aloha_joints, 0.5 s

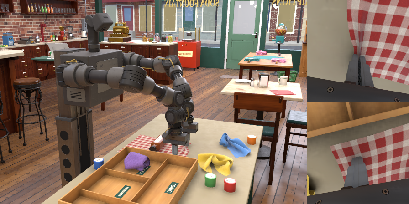R joints 95 11 -124 78 -58 11 69, 583 -149 13, 0 0 -100, -100 0 0, 0. L joints 93 -7 -125 62 -59 18 -106, 587 23 13, 0 0 -100, -100 0 0, 2. Torso joints 709. Base. Camera 1024 -1427 657, -38 88 -26, 92 40 0
[1.625, -0.124, -2.178, 1.085, -1.036, 0.320, -1.857, 0.02, 1.662, 0.194, -2.171, 1.367, -1.010, 0.196, 1.201, 0.00, 0.709, 0.000, 0.000, 0.000]

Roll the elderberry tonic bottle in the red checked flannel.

[1.622, -0.126, -2.181, 1.080, -1.035, 0.321, -1.859, 0.05, 1.665, 0.179, -2.174, 1.316, -1.016, 0.226, 1.174, 0.37, 0.709, 0.000, 0.000, 0.000]
